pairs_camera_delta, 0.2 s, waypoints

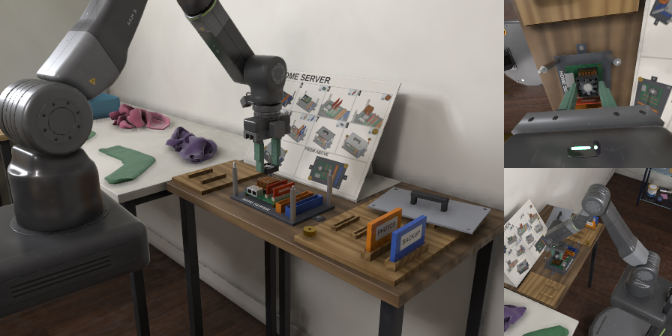R 39 -8 1141, 2 95 32, 77 -22 60, 39. Base. Camera 446, -2 -95 -32

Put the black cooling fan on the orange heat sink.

position x=+2 y=+8 z=+3 rotation rx=+0.0 ry=-0.1 rz=-0.2 grip=-3 | base forward=+0 left=+0 turn_left=+0.0
